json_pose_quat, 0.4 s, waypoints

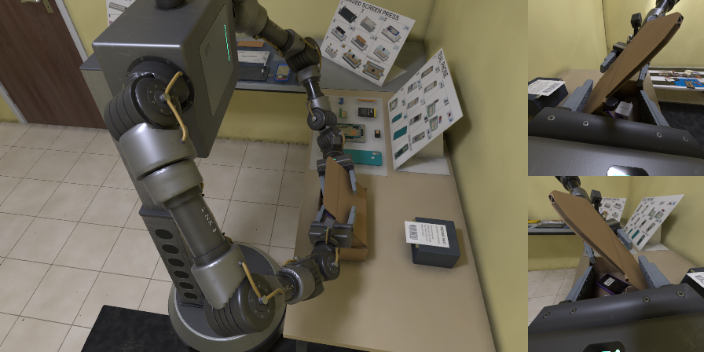R 440 -43 133, 19 97 -12, 95 -16 27, 77. L 442 31 133, 16 -98 -12, -95 -13 -27, 79. Base. Camera 376 -703 981, -15 67 -73, 99 16 -5
{"right": {"position": [0.440, -0.043, 0.133], "rotation": [0.346, -0.509, -0.549, -0.565], "gripper": 0.077}, "left": {"position": [0.442, 0.031, 0.133], "rotation": [0.354, 0.499, -0.558, 0.560], "gripper": 0.079}, "base": [0.000, 0.000, 0.000]}

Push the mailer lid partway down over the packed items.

{"right": {"position": [0.425, -0.068, 0.113], "rotation": [0.368, -0.533, -0.542, -0.535], "gripper": 0.075}, "left": {"position": [0.427, 0.038, 0.112], "rotation": [0.363, 0.501, -0.567, 0.543], "gripper": 0.077}}
